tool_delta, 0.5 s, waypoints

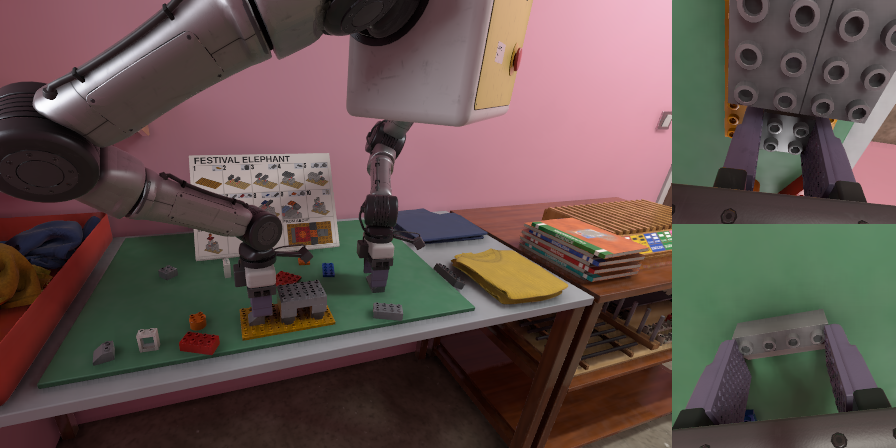R 116 442 740, 0 100 0, 18 0 -98, 56. L -138 428 584, 0 100 0, 31 0 -95, 31. Base. Camera 486, 2 38 92, 100 -4 0

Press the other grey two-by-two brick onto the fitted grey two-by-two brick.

R500500501500500500491 L500500501500500500513 B500500500
